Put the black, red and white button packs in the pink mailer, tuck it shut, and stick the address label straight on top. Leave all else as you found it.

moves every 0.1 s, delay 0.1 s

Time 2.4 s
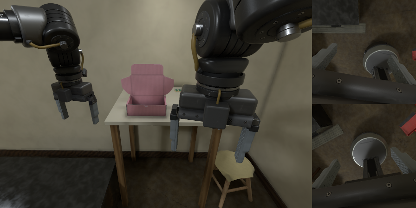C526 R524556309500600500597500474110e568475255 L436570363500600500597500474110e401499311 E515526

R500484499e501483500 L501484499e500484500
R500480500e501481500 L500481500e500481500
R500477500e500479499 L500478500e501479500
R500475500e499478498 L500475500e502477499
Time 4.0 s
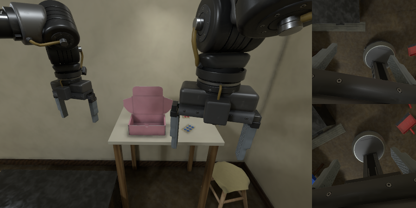C526 R524554309500600500597500474110e567474254 L436569363500600500597500474110e401498311 E515526

R500480500e500479500 L501479499e500479500
R501480499e500479500 L500480500e500479500
R500480499e501479500 L500480500e500480500
R500480500e500480501 L500480500e500480500
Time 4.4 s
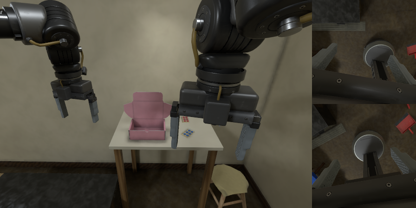C525 R524555309500600500597500474110e567474254 L436569363500600500597500474110e402498311 E515526

R500479500e500480501 L500479500e500480500
R500479500e500480500 L500479500e500480500
R500480500e500480500 L500480500e500480500
R500480500e500479500 L500480500e500480500
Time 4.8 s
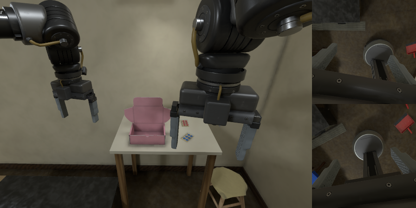C525 R524554309500600500597500474110e567474254 L436569363500600500597500474110e402498311 E515526

R500478500e500479500 L500478500e500479500
R501479500e500479500 L500479500e500479500
R501480500e500479500 L500480499e499479500
R500479499e500479500 L500479499e500479500
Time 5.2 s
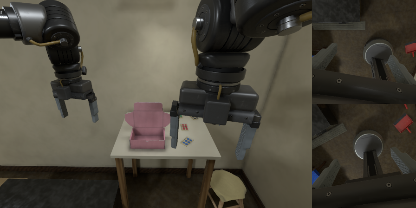C525 R524554309500600500597500474110e567474254 L436569363500600500597500474110e402498311 E515526

R500479499e500479500 L500479500e500479500
R500479500e500479500 L500479500e500479500
R500479500e500479500 L501479500e500479500
R500479500e500479500 L501479500e500479500
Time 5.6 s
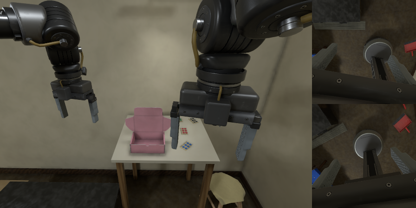C525 R524555309500600500597500474110e567474254 L436569363500600500597500474110e401498311 E515526

R500480500e500479500 L500479500e500480500
R500479500e500479500 L500479500e500479500
R500478500e500479500 L500478500e500479500
R500479500e500479500 L500479499e500479500
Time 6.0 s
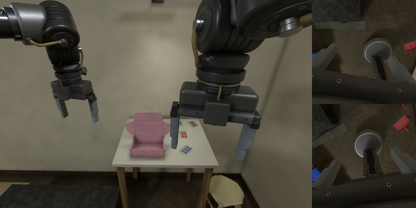C525 R524555309500600500597500474110e567474254 L436569363500600500597500474110e401498311 E515526

R500479499e500479500 L500479500e500479500
R500479499e500479500 L500479500e500479500
R500479500e500479500 L500479500e500479500
R501479500e500479500 L500479499e499479500
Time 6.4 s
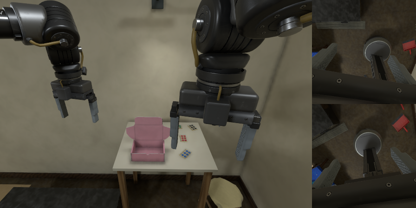C525 R524554309500600500597500474110e567474254 L436569363500600500597500474110e402498311 E515526

R501482500e501479501 L500481500e499480501
R500485500e501480503 L500485500e498482502
R500488500e501485503 L500489500e498486501
R500491500e501491501 L501492500e499491500
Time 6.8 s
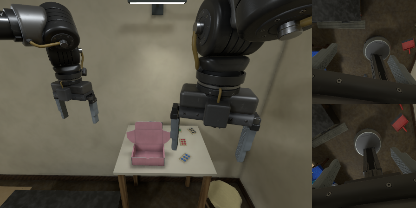C525 R524556309500600500597500474110e567475255 L436570363500600500597500474110e401499311 E515526

R500495500e500496500 L500495500e500496500
hold
hold
hold
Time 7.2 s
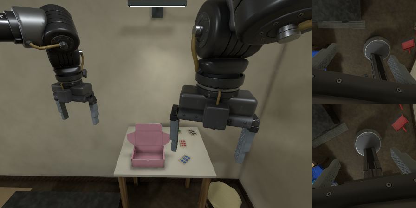C525 R524556309500600500597500474110e568475255 L436571363500600500597500474110e401499311 E515526

E497506
E487527
E472558
E458586
E452599
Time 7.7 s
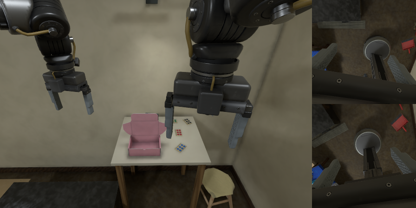C531 R520554311500600500598500479110e566473259 L429568360500600500598500479110e397497307 E512532

E456590
E470562
hold
hold
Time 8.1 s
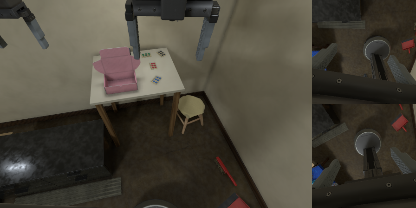C553 R504547317500600500600500497110e560465274 L406561349500600500600500497110e384490290 E501554

hold
hold
hold
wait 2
B505500500
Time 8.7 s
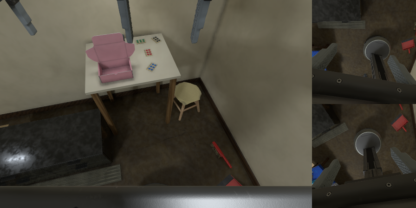C556 R503546317500600500600500499110e559464276 L404560347500600500600500499110e383489288 E500556

B515500500
B526500500
L501502506 B537500499
B547500499
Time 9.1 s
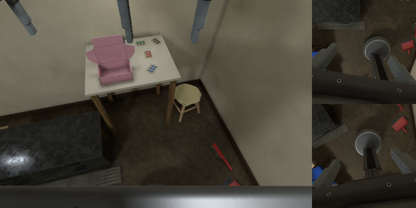C555 R503545318500600501600500499110e559465278 L404559348500600501600500499110e383489291 E500556

B556500499
B561500499
B564500499
B563500499
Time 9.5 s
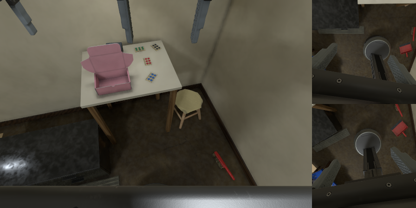C556 R503546317500600500600500499110e559464276 L404560347500600500600500499110e383489288 E500556

B561500499
B557500499
B550500499
B542500499
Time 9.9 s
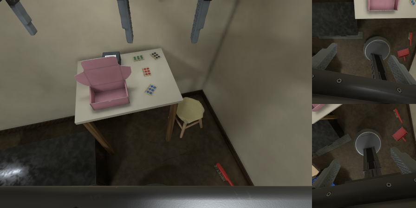C556 R503546317500600500600500499110e559464275 L404560347500600500600500499110e383489288 E500556

B532500499
B521500499
B509500500
B507500503
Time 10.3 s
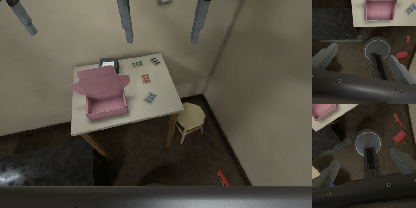C556 R503546317500600500600500499110e559464274 L404561347500600499600500499110e383488287 E500556

B515500509
B527500516
B538501522
L498505511 B548501528
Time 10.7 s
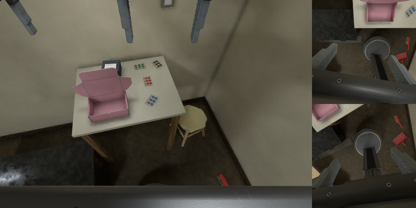C555 R503545318500600501600500499110e558465279 L404559348500600501600500499110e383489292 E500556

B556501531
R498501503 B561502533
B562502535
B562502534
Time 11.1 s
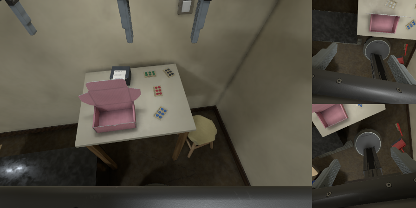C556 R502546317500600500600500499110e559464275 L404560347500600500600500499110e383489287 E500556

B560502533
B554502530
B548501526
B540501521
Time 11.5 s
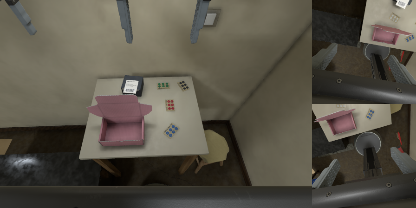C556 R502546317500600500600500499110e559464275 L404560347500600500600500499110e383489288 E500556

B529501516
R501498494 L501498495 B517500509
hold
hold
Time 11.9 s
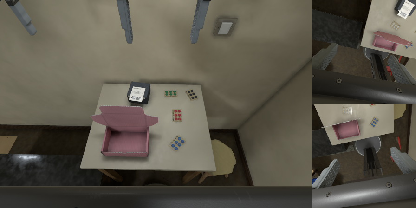C556 R502546317500600500600500499110e559464274 L404561347500600499600500499110e383489287 E500556

hold
hold
hold
hold
